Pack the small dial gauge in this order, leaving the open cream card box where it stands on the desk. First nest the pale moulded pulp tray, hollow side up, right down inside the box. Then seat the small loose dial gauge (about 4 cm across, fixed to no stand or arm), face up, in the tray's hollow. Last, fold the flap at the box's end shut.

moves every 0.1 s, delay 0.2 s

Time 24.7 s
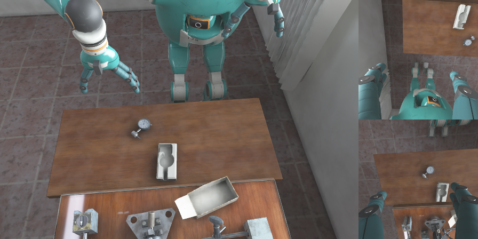C558 R450643364500600499600500507126t500425646i512574647m488574647e409598425 L549619396501600500400501493126t500575645i512426647m488426647e615584424

hold
R505506496502494500500
R513515489505483500500
R520523483508475501500
R523526481509472502500
R524527481509470503500
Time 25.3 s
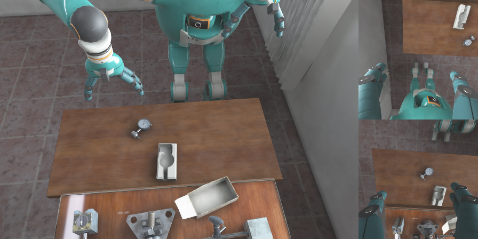C558 R455649360499600506596499529126t500425646i512574647m488574647e415599418 L549619396501600500400501493126t500575645i512426647m488426647e615584424

R525528481508469504500
R525528480507470505500
R525528480507470506500
R525528481507469506500e546512477
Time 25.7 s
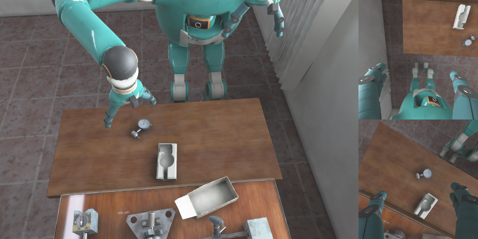C558 R465661352487598517574498567126t500425646i512574647m488574647e431604404 L549619396501600500400501493126t500575645i512426647m488426647e615584424

R525528482506469507500e545514481
R525527481504469508500
R525528482504469509500
R525528482503469509500
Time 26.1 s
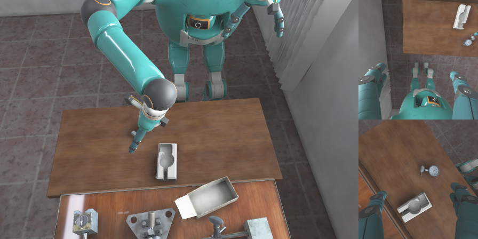C558 R476673344469594516536496593126t500425646i512574647m488574647e451611395 L549619396501600500400501493126t500575645i512426647m488426647e615584424

R525528482502469509500
R521524485501473508500
R516517489500480506500
R509510493499488503500
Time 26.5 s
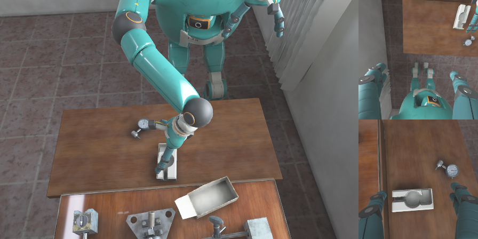C558 R486684336452588502494494600126t500425646i512574647m488574647e468620392 L549619396501600500400501493126t500575645i512426647m488426647e615584424

R504505497499495501500
hold
hold
hold
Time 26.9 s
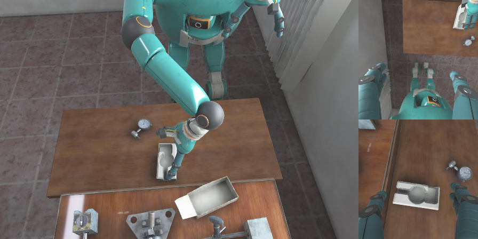C558 R488687334449586496482494598126t500425646i512574647m488574647e471621392 L549619396501600500400501493126t500575645i512426647m488426647e615584424

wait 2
R499512499
R498523498
R498525499
R499519499500501499500
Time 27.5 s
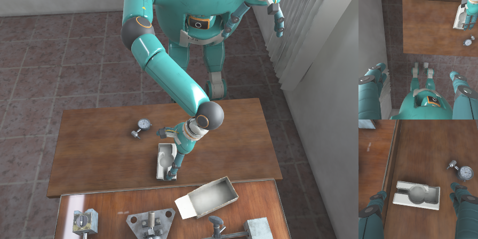C558 R488690334450586496483494598126t500425646i512574647m488574647e471624392 L549619396501600500400501493126t500575645i512426647m488426647e615584424

R500511500
R500504500500500500500
hold
R500500500t500504500i500496500m500496500
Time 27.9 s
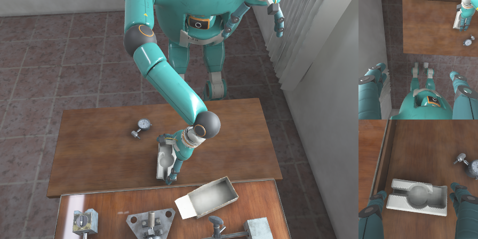C558 R487697333450587497484494598126t500425646i512574647m488574647e472627391 L549619396501600500400501493126t500575645i512426647m488426647e615584424

Rt500505500i500495500m500495500
hold
Rt500503500i500496500
Rt500499500i500496500m500501500
Rt500501501i500499500m500498501
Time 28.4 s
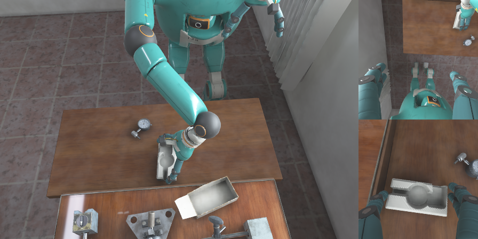C558 R487697333450587497483494598123t500429645i512569647m488570646e472627391 L549619396501600500400501493126t500575645i512426647m488426647e615584424

Rt500504502i500499501m500495502
Rt500510502i500496501m500491502
Rt500511502i500494501m500491502
Rt500509502i500495501m500491502
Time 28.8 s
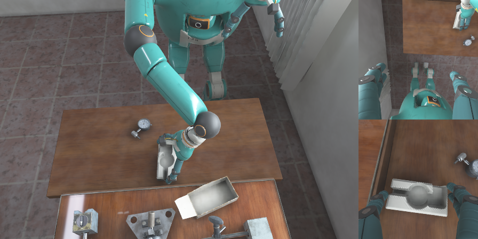C558 R487697333450587497483494598121t500429646i512566647m488570647e472627391 L549619396501600500400501493126t500575645i512426647m488426647e615584424

Ri500497501m500489503
Ri500498501m500487503
Ri500498500
R501498500t500507501m500489502
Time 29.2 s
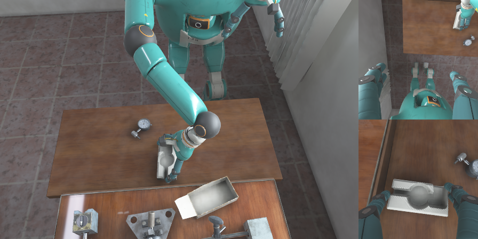C558 R487697333450587497483494598115t500433647i512561648m488570646e472627391 L549619396501600500400501493126t500575645i512426647m488426647e615584424

R502486499
R504473497500498500500
R507472494500488500500
R512476492500477500500
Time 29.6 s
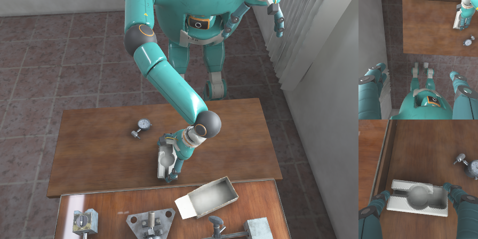C558 R488693333450587496483494598115t500432646i512559648m488570646e472624392 L549619395501600500400501493126t500575645i512426647m488426647e615584424

R513480491500471500500
R514481490500469500500
R515482490500469500500
R516484489500469500500e490483504
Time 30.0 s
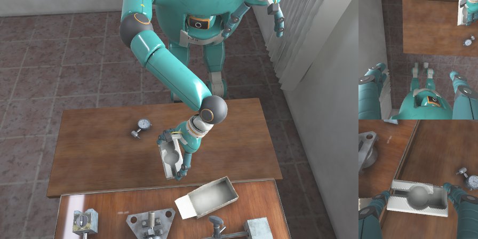C558 R493683329454586480451494587115t500433646i512559648m488570646e468616393 L549619396501600500400501493126t500575645i512426647m488426647e615584424

R516486488500469500500m500487503
R517488487500469500500
R518491486500469499500
R518494485500469500500
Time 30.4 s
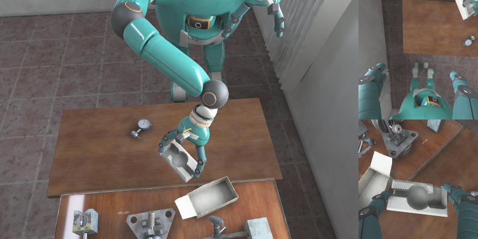C558 R500676324468586461417494555115t500433646i512559648m488570646e463611394 L549619396501600500400501493126t500575645i512426647m488426647e615584424

R518498485500469500500
R519500485500469500500
R518502484500470500500
R519503484500469500500
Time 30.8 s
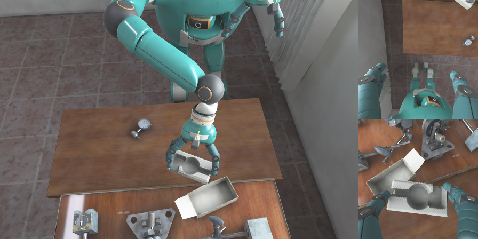C558 R509674317489586451401493511115t500432646i512559648m488570646e460612394 L549619396501600500400501493126t500575645i512426647m488426647e615584424

R519506484500469500500
R517507485500470499500
R514507488499475499500
R511506491499481500500
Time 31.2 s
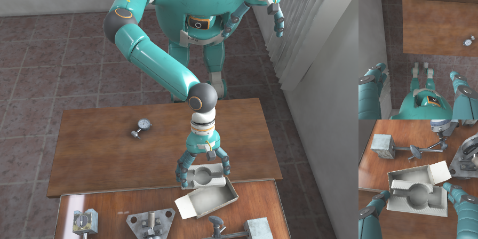C558 R518676310511587451406493466115t500432646i512559648m488570646e461619392 L549619396501600500400501493126t500575645i512426647m488426647e615584424

R506503495500489500500
R502501498500496500500
hold
hold
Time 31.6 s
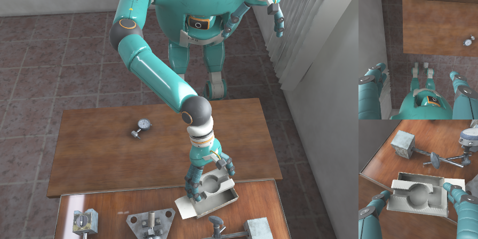C558 R522678307523587455417494445115t500432646i512559648m488570646e463623392 L549619396501600500400501493126t500575645i512426647m488426647e615584424

hold
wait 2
R502501493500500501500
R503502487500500503500
R504503486500501503500
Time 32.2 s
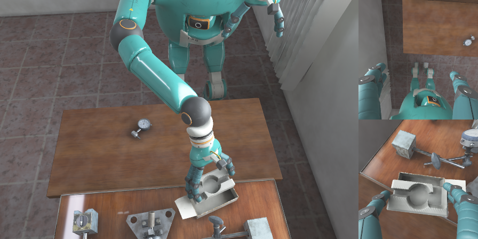C558 R522678306522587455417493445115t500432646i512559648m488570646e465624392 L549619396501600500400501493126t500575645i512426647m488426647e615584424

R503502488500501502500
R502503493
R501505498500500501500
R500505500
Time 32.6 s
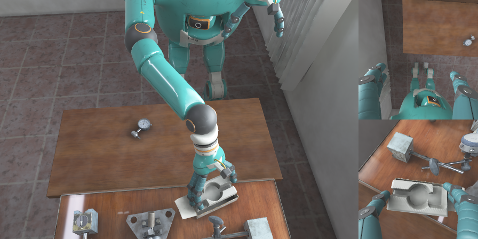C558 R523679301519587455417490445115t500432646i512559648m488570646e475627392 L549619396501600500400501493126t500575645i512426647m488426647e615584424

R500503500
R502502499
R505502498
R504502499499500500500
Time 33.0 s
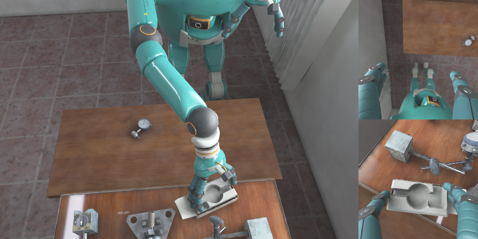C558 R523681301519588455417490446115t500432646i512559648m488570646e476628392 L549619396501600500400501493126t500575645i512426647m488426647e615584424

R501503500499500499500
R498503500498500498500
R499504501
R498503501499500499500
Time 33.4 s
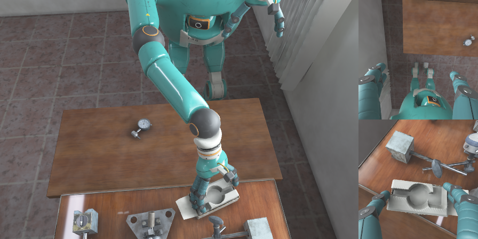C558 R524682300519587454417490446115t500432646i512559648m488570646e475629392 L549619396501600500400501493126t500575645i512426647m488426647e615584424

R499501500500500499500
R499500500
hold
hold
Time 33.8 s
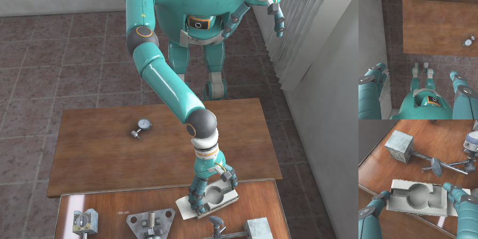C558 R524683300521586453417491446115t500432646i512559648m488570646e473629391 L549619396501600500400501493126t500575645i512426647m488426647e615584424

Rt500505501m500490503
Rt500502500m500497501
Rt500499500i500501500m500501500
R499499500t500498500i500503500m500502500
R499499499t500500501i500501500m500499500
R499498499t500499500i500502500m500501500
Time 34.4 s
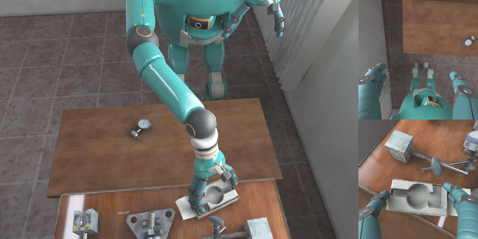C558 R524683301521586454417491446117t500431645i512559648m488571646e473629391 L549619396501600500400501493126t500575645i512426647m488426647e615584424

R500498500t500497500i500507499m500503500
R500497500t500494499i500511499
R500497500t500495500i500511499m500502501
Ri500507499
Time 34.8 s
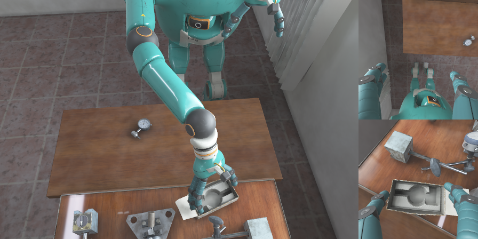C558 R524682300521586454417491446123t500429646i512564648m488573646e473628391 L549619396501600500400501493126t500575645i512426647m488426647e615584424

Ri500503499
hold
hold
R498488503t500503501i500499501m500498501
R495477507t500510503i500493502m500492502
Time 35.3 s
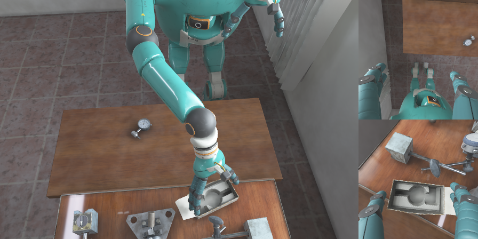C558 R523681300521586453417491446126t500425646i512573647m488574647e473628392 L549619396501600500400501493126t500575645i512426647m488426647e615584424

R486481516t500505500i500495500m500495500
R479494526500499500500i500497499
R473501532t500500498i500499499m500499499e446481508 Le501500500
R472503535500498500500t500501499i500498499m500498499
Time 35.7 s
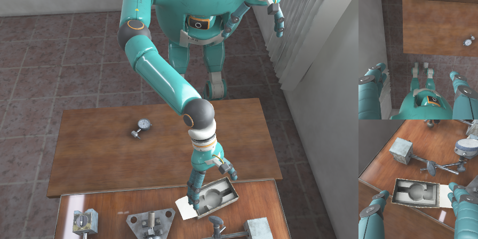C558 R519675305521586453417490446119t500432647i512568648m488568648e459621392 L549619396500600500400500493126t500575645i512426647m488426647e615584424

R471504538t500503499i500496499m500497499
R470506539501498500500t500504500i500496500m500497500
R470505539500498500500t500504500i500496500m500496500
R470505539500498500500t500503500i500496500m500495500
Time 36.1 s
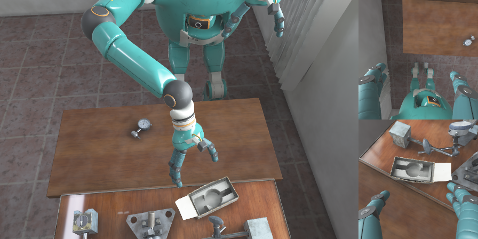C558 R507676321521585453418490444115t500433646i512565647m488566647e437615399 L549619396500600500400500493126t500575645i512426647m488426647e615584424

R471505538t500503500i500495500
R470505537501498501500i500495500m500496500e465493525
R470505538500498501500t500506500i500495500m500496500
R470504538500498500500t500503500i500495500m500496500
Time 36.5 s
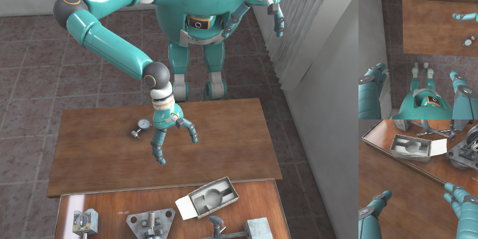C558 R494678337523585453419489442106t500437646i512560647m488561647e419612409 L549619396500600500400500493126t500575645i512426647m488426647e615584424

R470505537t500509500i500495500m500496500
R470505537500498500500t500502500i500495500m500496500
R471508536t500508500i500495500m500496500
R472513535500499501500t500501500i500495500m500496500
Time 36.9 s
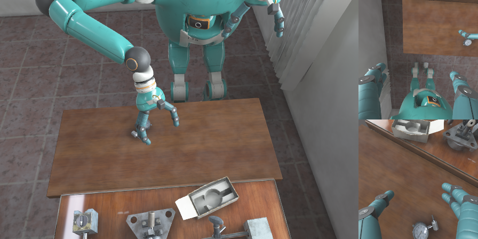C558 R481680354524585453420489441095t500443646i512555647m488556647e405612423 L549619396501600500400501493126t500575645i512426647m488426647e615584424

R477515529500499501500t500508500i500495500m500495500
R483514521500499500500t500501500i500495500m500495500
R490510512501499500500t500502500m500495500
R496504505t500501500m500496500
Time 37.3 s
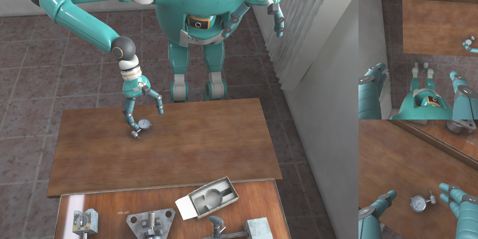C558 R470685368524585452422488439084t500449646i512549647m488552647e396614436 L549619396501600500400501493126t500575645i512426647m488426647e615584424

R499501501t500503499m500497500
hold
R500500500t500504500i500496500m500496500
Rt500501500i500499500m500499500
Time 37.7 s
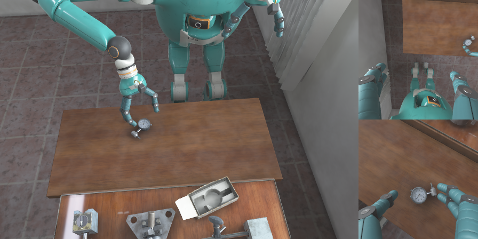C558 R468687370524585453422488438079t500451646i512546647m488547647e395614437 L549619396501600500400501493126t500575645i512426647m488426647e615584424

R500500500t500504500i500496500m500496500
Rt500499500i500502500m500501500
Rt500499500
Rt500499500
hold
R499502499t500502500i500498500m500498500
R499506499t500506500i500495500m500495500
R499509498499499500500t500501500i500499500m500499500
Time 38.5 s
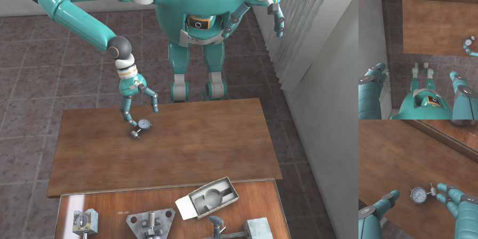C558 R468687370524585453422488438076t500453645i512546647m488546647e395614437 L549619396501600500400501493126t500575645i512426647m488426647e615584424

R499510497t500505500i500496500m500497500
R499510498t500503500i500497500m500497500
R499509499500499500500t500503500i500498500m500498500
R499509499t500506500i500495500m500495500
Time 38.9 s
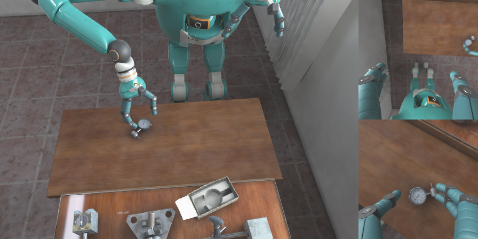C558 R467691369525585453423488438069t500457645i512543647m488543647e395616436 L549619396501600500400501493126t500575645i512426647m488426647e615584424

R500510500t500504500i500495500m500495500
R500510500i500497500m500497500
R500510500t500503500i500497500m500497500
R500508500e501499497
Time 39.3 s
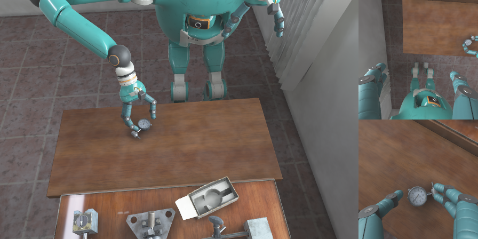C558 R467695368525585453423488437059t500462645i512538647m488538647e396617435 L549619396501600500400501493126t500575645i512426647m488426647e615584424

Rt500507499i500495499m500495499
Rt500501500i500499500m500499500
Rt500505499i500496499m500495499
Rt500502500i500497500m500497500
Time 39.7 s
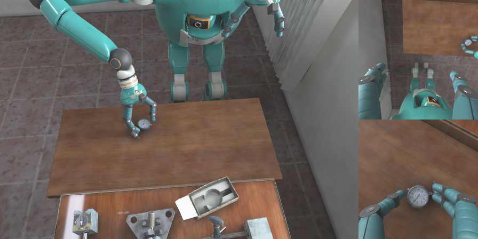C558 R467698368525584453423488437051t500466645i512535646m488535646e396617434 L549619396501600500400501493126t500575645i512426647m488426647e615584424

Rt500504500i500495500m500495500
Rt500504501i500496501m500496501
Rt500504501i500496501m500496501
Rt500499500i500496500m500495500
Rt500501500i500499500m500499500
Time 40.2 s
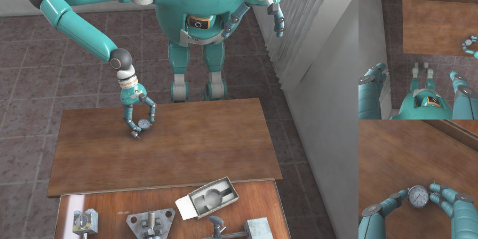C558 R467698368525585453423488437043t500470645i512530646m488530647e396617434 L549619396501600500400501493126t500575645i512426647m488426647e615584424

Rt500506498i500497499m500496499
Rt500511497i500495498m500494498
Rt500512497i500493498m500492498
Rm500491498
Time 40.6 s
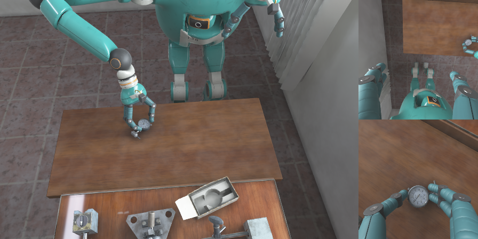C558 R467698368525585453423488437039t500472645i512527646m488530647e396617434 L549619396501600500400501493126t500575645i512426647m488426647e615584424

Ri500496500m500488498
Rt500509498i500497500m500487497
hold
hold
R501487498
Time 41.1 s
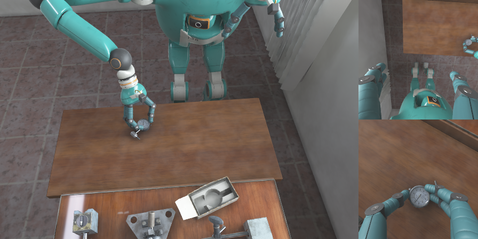C558 R467698368525585453423488437034t500474645i512521645m488530647e396617434 L549619396501600500400501493126t500575645i512426647m488426647e615584424

R505475493t500508498m500489498
R517473480499503499500i500501500
R527479468500507500500t500507498m500490498
R534483461500509500500t500506499e533495457
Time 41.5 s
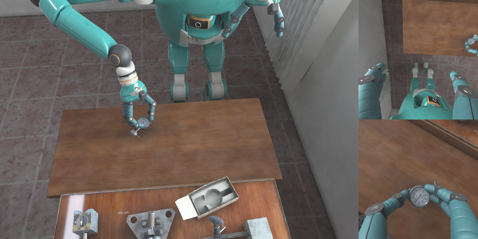C558 R470690364525584452422488439034t500474645i512520645m488531647e398615432 L549619396501600500400501493126t500575645i512426647m488426647e615584424

R536484458500509500500m500489498e538494457
R537485457500509500500m500488498e542495459
R536485457499509500500e542497464
R536485457499509500500m500491498e545499467
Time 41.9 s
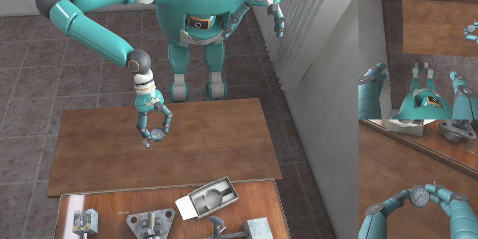C558 R485683347518585450415488449035t500474645i512521645m488530647e413613413 L549619396501600500400501493126t500575645i512426647m488426647e615584424

R536485458500509500500i500501500e546500471
R537486457499509500500t500505498m500492498e552499473
R537488456499509500500t500505499i500502501
R537492456499509500500
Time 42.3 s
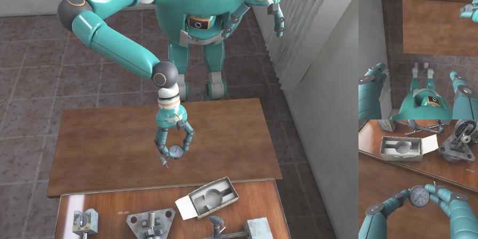C558 R501677328511585448408489462035t500473645i512522645m488530647e434613400 L549619396501600500400501493126t500575645i512426647m488426647e615584424

R537496456499509500500t500507499i500500501m500490498
R533503460499508500500t500507498i500499500
R528507465499507500500
R521508473499505500500t500505499i500501500m500492499
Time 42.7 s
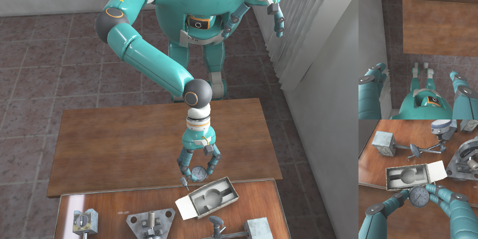C558 R517675310505585447404489474036t500473646i512523646m488530647e461618393 L549619395501600500400501493126t500575645i512426647m488426647e615584424

R514508481499504500500t500504499
R506505489m500493498
Rt500504499
R500499499i500501500m500493498
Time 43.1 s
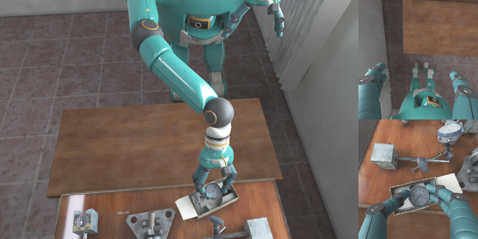C558 R523678301502585447403489480036t500473646i512523646m488530647e479625392 L549619395501600500400501493126t500575645i512426647m488426647e615584424

Rm500491498
R500500499499500500500t500506499i500499500m500490498
hold
Rt500507498
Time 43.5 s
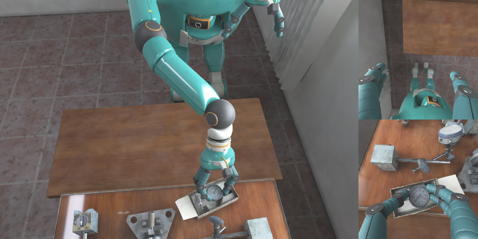C558 R524678301502584446403489480037t500473646i512524646m488530647e479625392 L549619396501600500400501493126t500575645i512426647m488426647e615584424

Rm500491498
Rt500506499
Rt500505499i500501500m500492499
R500500500
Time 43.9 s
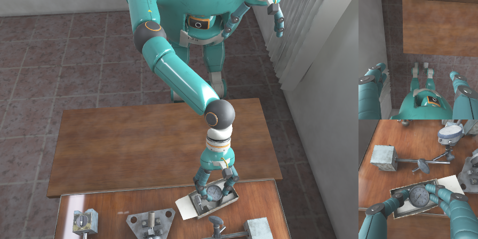C558 R524678301502584446403489480036t500473646i512522646m488530647e479625392 L549619396501600500400501493126t500575645i512426647m488426647e615584424

R501507500498500501500t500504499m500493499
R501516500497500501500i500501500
R501520500
R500518500499500500500t500503499m500494499
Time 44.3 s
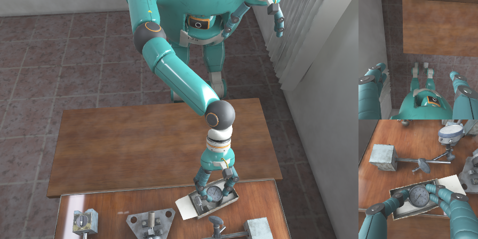C558 R524682300501583444403488480037t500473646i512523646m488530647e478627392 L549619396501600500400501493126t500575645i512426647m488426647e615584424

R501511500t500501500m500498500
Rt500499500m500501500
Rt500498500i500502500m500502500
Rt500496500i500504500m500503500
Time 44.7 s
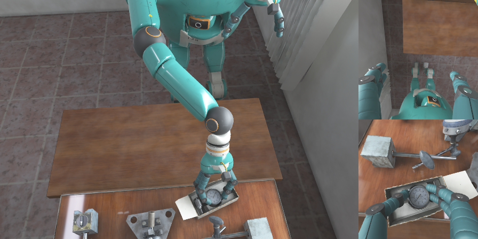C558 R524686300501582443403487480037t500473646i512524646m488531648e478629392 L549619396501600500400501493126t500575645i512426647m488426647e615584424

Rt500495500i500505500m500505500
Rt500493500i500506500m500502499
Rt500493500m500499499
R500501500t500494500
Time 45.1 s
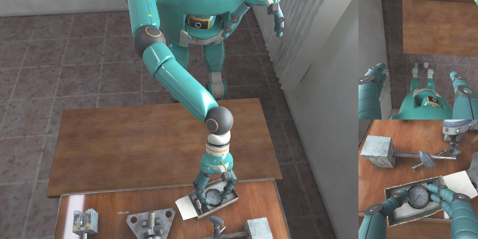C558 R524686300501582443403487480044t500470645i512528646m488535647e478629392 L549619396501600500400501493126t500575645i512426647m488426647e615584424

Rt500495501i500502501
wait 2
Rt500497500
Rt500498500
hold
R500497500
R500489500t500499500
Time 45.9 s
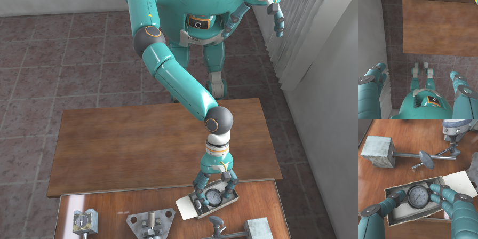C558 R524686300501582443403488480050t500465645i512532647m488533647e478629392 L549619396501600500400501493126t500575645i512426647m488426647e615584424

R495481499500500498500t500501500
R484477497500499492500t500502500
R473478494501499488500
R465482492501499486500t500502500
